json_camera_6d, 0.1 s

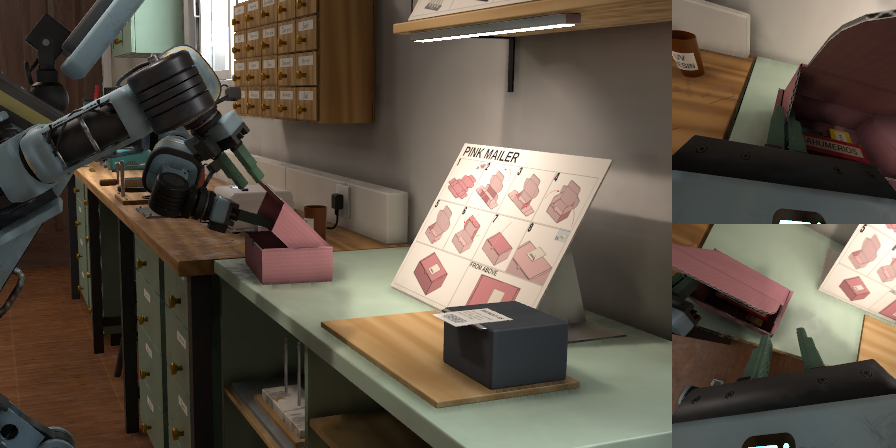R -160 -84 1603, 57 75 34, 72 -24 -66, 36. L -148 -4 1841, 92 27 30, 27 13 -95, 2. Base. Camera 362, 0 -99 -15
{"right": {"position": [-0.160, -0.084, 1.603], "rotation": [0.410, -0.613, 0.675, 0.715, -0.243, -0.655], "gripper": 0.036}, "left": {"position": [-0.148, -0.004, 1.841], "rotation": [0.292, -0.955, -0.044, 0.273, 0.128, -0.954], "gripper": 0.002}, "base": [0.000, 0.000, 0.000]}

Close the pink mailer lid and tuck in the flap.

{"right": {"position": [-0.159, -0.108, 1.630], "rotation": [0.196, -0.428, 0.882, 0.827, -0.411, -0.384], "gripper": 0.041}, "left": {"position": [-0.147, -0.001, 1.843], "rotation": [0.309, -0.950, -0.046, 0.284, 0.138, -0.949], "gripper": 0.000}, "base": [0.000, 0.000, 0.000]}
